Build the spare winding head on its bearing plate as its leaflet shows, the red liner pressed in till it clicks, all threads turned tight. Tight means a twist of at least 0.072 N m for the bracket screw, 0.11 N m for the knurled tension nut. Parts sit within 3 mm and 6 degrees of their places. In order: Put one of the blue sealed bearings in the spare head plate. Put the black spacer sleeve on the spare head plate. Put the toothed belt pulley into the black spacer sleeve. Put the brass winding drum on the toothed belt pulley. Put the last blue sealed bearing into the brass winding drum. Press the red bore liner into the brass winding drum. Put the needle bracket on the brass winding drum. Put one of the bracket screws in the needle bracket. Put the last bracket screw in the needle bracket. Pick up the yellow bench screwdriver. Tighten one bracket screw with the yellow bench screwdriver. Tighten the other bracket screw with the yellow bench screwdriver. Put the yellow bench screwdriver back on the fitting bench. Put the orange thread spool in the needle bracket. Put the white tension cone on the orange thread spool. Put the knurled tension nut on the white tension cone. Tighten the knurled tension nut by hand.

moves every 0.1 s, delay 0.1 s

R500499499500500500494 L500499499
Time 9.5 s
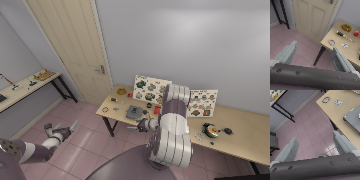C544 R494665328423558528554534577094e537563308 L381653326483546587598502518094e414564257

R507502502499504498500
R517507507498510495492e506498502
R530512513495517492500
R544518519492525489500
R553521522491529487500 L501500500
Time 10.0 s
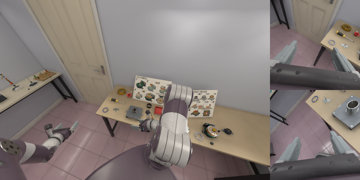C544 R505671334438567540573533560080e540563307 L381654326483546587598502518094e414565258

R556522522490529486500
R556521521489529487500
R556521521489529489500
R557521521489529490500
R557520520489528491500
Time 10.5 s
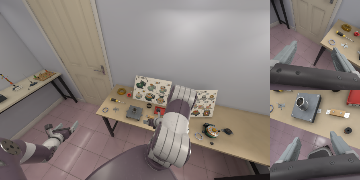C544 R534683345476585547597522509080e543565308 L381654327483546587598501518094e414565258

R556520519489529493500
R555520518489529494500
R555519518489530495500
R555518518489531496500
R554518518490531498500
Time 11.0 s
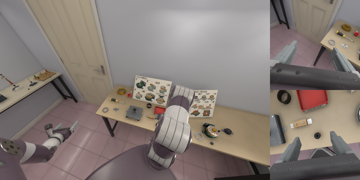C544 R562694354505594533589511456080e549573317 L381654326483546587598501518094e414565258

R553518518491532499500
R552518517491532500500
R550517517491531501500e521527520
R542513514493526502500
R530508510495519502500
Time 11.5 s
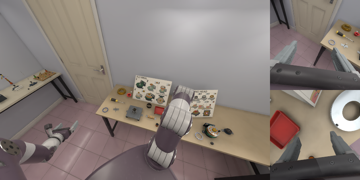C544 R587703362515598511554502416080e560584329 L381653326483546587598502518094e414564257

R517503505498511500500
hold
R501499500500501499500
hold
hold
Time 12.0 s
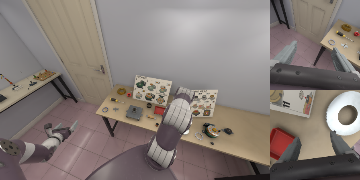C544 R592704364515599508545500411080e562588330 L381653326483546587598502518094e414564257

hold
hold
R500498499
R500497498
hold
hold
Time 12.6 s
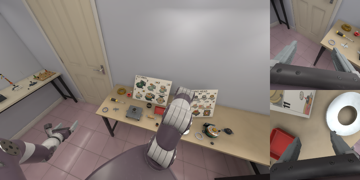C544 R592704364516598508545500411080e562587330 L381653326483546587598502518094e414564257

hold
B502500497
B507500488
B514499476
B522498464
B529498453
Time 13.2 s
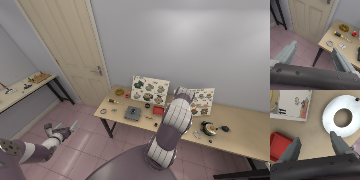C543 R591704364515598508545500411080e562587331 L381652327483546587598502518094e414564258

B535497444
B540496435
B543495428
B546495423
B548495420
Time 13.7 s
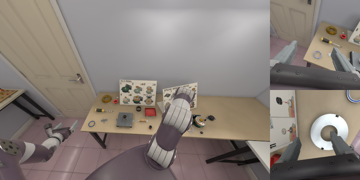C544 R592704364516598508545500411080e562587330 L381653327483546587598501518094e414564258

B549495420
B548494420
B546495423
B543496428
B540496435
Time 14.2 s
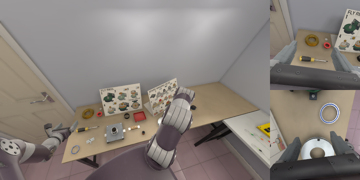C544 R592704363515599508545500411080e563587329 L381653326483547587598502518094e414564256

B535496443
B528497453
B522499464
B515499475
B507500487
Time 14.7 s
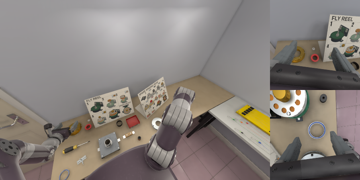C544 R592704363515599508545500411080e563587329 L381653326483546587598502519094e414564256

hold
hold
hold
hold
hold
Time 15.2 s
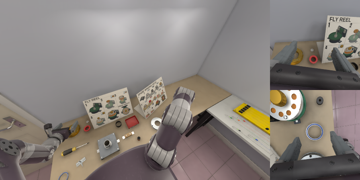C544 R592704364515599508545500411080e562587330 L381653327483546587598502518094e414564257

hold
hold
R498504500
R495510502
R494512504
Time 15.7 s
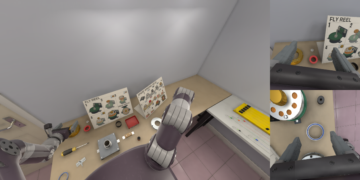C544 R591706365515599508545500411080e562589331 L381653326483546587598502518094e414564257

R495510503501499500500
R497505502
hold
hold
hold
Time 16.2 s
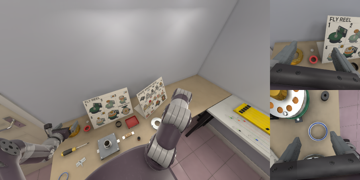C544 R589709366515598508546500411080e562592332 L381653326483546587598502518094e414564257

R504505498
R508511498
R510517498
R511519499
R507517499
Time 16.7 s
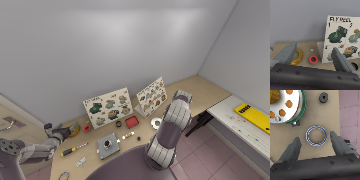C544 R593716365515599508546500411080e565598333 L381653326483546587598502518094e414564257

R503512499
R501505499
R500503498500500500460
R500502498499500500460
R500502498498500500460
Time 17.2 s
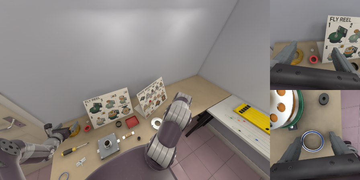C544 R595719366515598509546501411044e567601334 L381653327483546587598501518094e414564257

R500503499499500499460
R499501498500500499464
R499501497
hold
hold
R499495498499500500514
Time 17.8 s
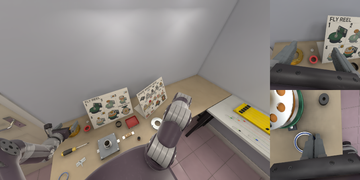C544 R595719366516598509546501411006e566601333 L381653326483546587598502518094e414564257

R498489499500500500540
R494482505501500500536
R487479508500500500533
R483481510
R484486509499500501500
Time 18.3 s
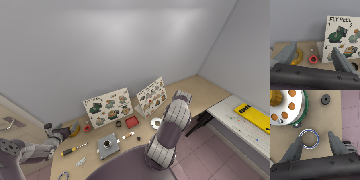C544 R591712368516598509546501411079e561594334 L381653326483546587598502519094e414564257

R490493505
hold
R500499499
hold
R500500499
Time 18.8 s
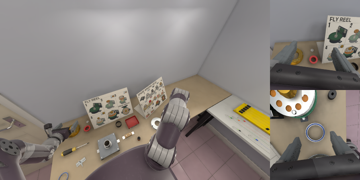C544 R588710370515598508546500411079e560593335 L381653326483546587598502518094e414564257

R502505500
R505511501
R507517502
R507519502
R505516501
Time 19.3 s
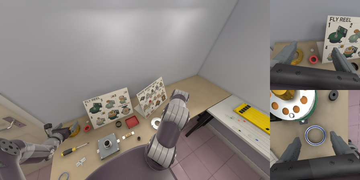C544 R590716371515599508546500411079e562600336 L381653326483546587598502518094e414564257

R502512500
hold
R500501499
hold
R500499499
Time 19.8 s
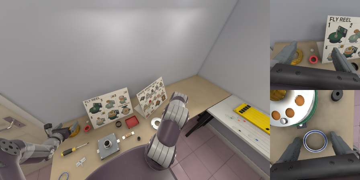C544 R591720371515599508546500411079e563603337 L381653326483546587598502518094e414564257

R500499499500500500460
R500499499500500500460
R500499499500499500460
R500499499500499500490
R500499499500500500490
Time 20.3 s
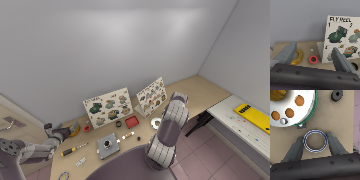C544 R591720371515599508546500411064e563603337 L381653326483546587598502518094e414564257

R500499499500501500490
hold
hold
hold
hold
R499490499
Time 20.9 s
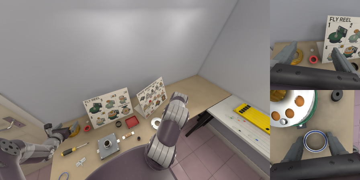C544 R591720371515599508546500411064e563603337 L381653326483546587598502518094e414564257

R497480498501499499500
R488475494501495500500
R476476488500492500500
R464477484499488500500
R455479481499485500500
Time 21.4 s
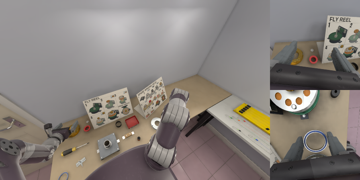C544 R582709368515598510555500417064e557591334 L381653326483546587598502519094e414564257

R451481479499483501500
R451482478500483501500
R451482478500483501500
R451481478499483501500
R450482478499483501500
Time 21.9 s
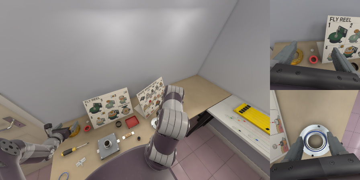C544 R558699358512598514578500437064e542578324 L381653326483546587598502519094e414564257

R450482478499483501500
R450482477500483501500
R451482477500483501500
R451483478499483501500
R451483478499483501500
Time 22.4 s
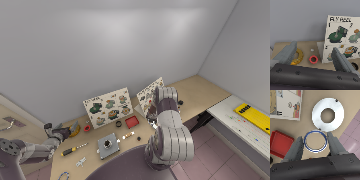C544 R532689348508598517593499463064e527568311 L381653327483546587598502519094e414564257

R450486477499483502500
R449490476499483502500
R449495477499482501500e477493492
R448500477499481501500e475497496
R448505476499482502500e474502497
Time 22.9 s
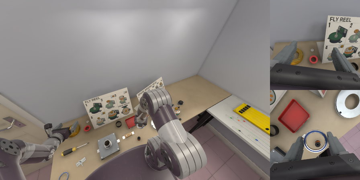C544 R506685337503598518600498493064e516564302 L381653327483546587598502519094e414564258

R448508477499482502500e473506496
R449509477499482501500e472508496
R449509476499482501500e472509495 Le500501499
R449508476499482502500e470509495
R449508477499482502500e468508496
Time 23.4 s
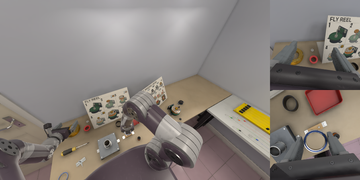C544 R480688325497598518597499525064e501567299 L381652326483546587598502519094e415563257

R449508477499482501500e466509496
R450508477499482501500e466509494
R450508477499482501500e467511493
R450508477499482501500e464510492 Le500500500
R451507477499483501500
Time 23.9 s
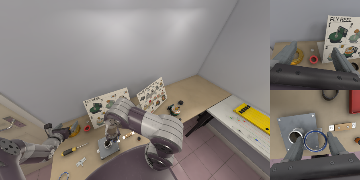C544 R454694314492599515584499554064e484573295 L381653326483546587598501519094e414564257

R455508479500484501500
R470511486500489501500
R484512492499494501500
R495507497
R499502499
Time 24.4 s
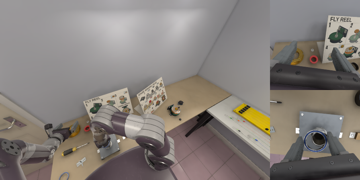C544 R440700308489599513574499568064e473579293 L381654327483546587598501519094e415565257

hold
hold
hold
hold
R503500500
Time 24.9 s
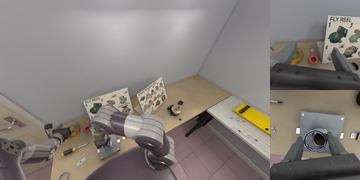C544 R440700308489599513574500568064e472579293 L381654327483546587598501518094e415565258

hold
hold
hold
R504500502
R507501504
R508502504
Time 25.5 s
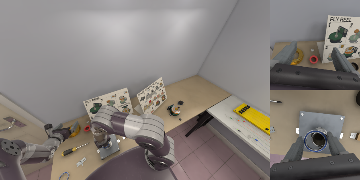C544 R441700309489599513574500568064e473579294 L381654327483546587598501518094e415565258

R508502503
hold
hold
hold
R501499500
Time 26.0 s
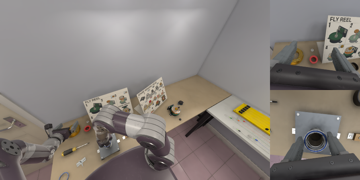C544 R443701310489599513574500567064e474580294 L381654327483546587598501518094e415565257

hold
R501501500
R501503500
R501505499
R501505499
R502505499
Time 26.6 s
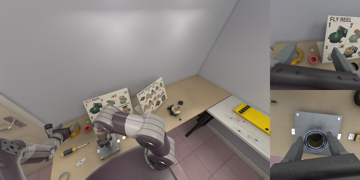C544 R443703310489599513574500568064e474582294 L381654327483546587598501518094e414565257

R501504500
R501504500
R501504500
R501505500501500501500
R501505500
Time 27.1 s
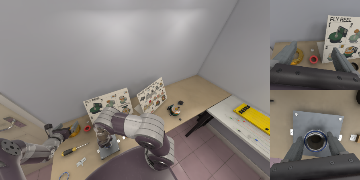C544 R443706310489599513574500567064e474585294 L381654327483546587598501518094e415565257

R501504500
R501504500
R501505500
R501505500
R501504500
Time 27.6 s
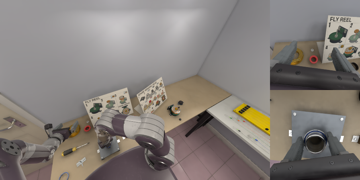C544 R443709310488598513574500567064e474588294 L381654327483546587598501518094e414565258

R501504500
R501504500
R501505500
R501505500
R501504500
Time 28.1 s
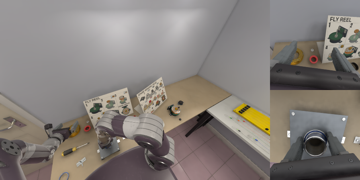C544 R443712310488598513574500568064e474590294 L381654327483546587598501518094e414565258

R501499500
hold
hold
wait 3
R501499500500500500513
hold
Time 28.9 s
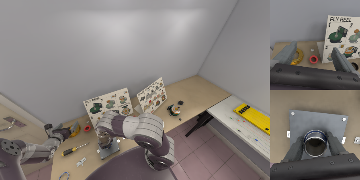C544 R443712310488598513574500567064e474590294 L381654327483546587598501518094e414565258

hold
hold
hold
R502491499
R502482499
R502473500499502500500
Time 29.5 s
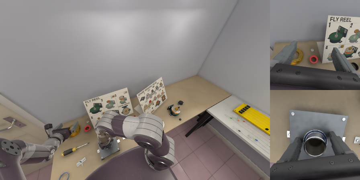C544 R443709310488598513574500567077e474587294 L381654327483546587598501518094e415565257

R502469501498505500500
R504476504496515501500
R505485507493526502497
R506492509491533503500
R506496510492536503500
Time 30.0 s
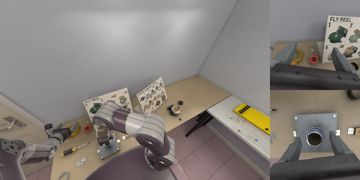C544 R444698312489599509589506545074e472575299 L381654327483546587598501518094e414565258

R506497511493535504500e502496514
R505496510493533505500
R506496510493534506500
R505496510494535506500
R506496510494536505500
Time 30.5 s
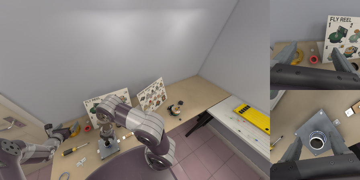C544 R446697317484599504597516482074e479575303 L381654326483546587598501518094e415565257

R505496511494536504500
R506497511494537504500
R506497510493536503500
R506496510492536503500
R506496510492535504500
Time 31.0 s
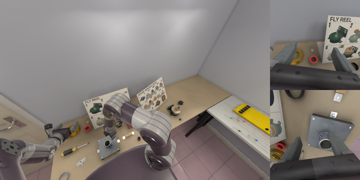C544 R448695323481598505563516424074e483574306 L381654326483546587598501518094e414565257

R506496510491535504500e508498507
R505497509490535505500e508499508
R505497509490535505500
R505497510490535505500
R506498510490535505500
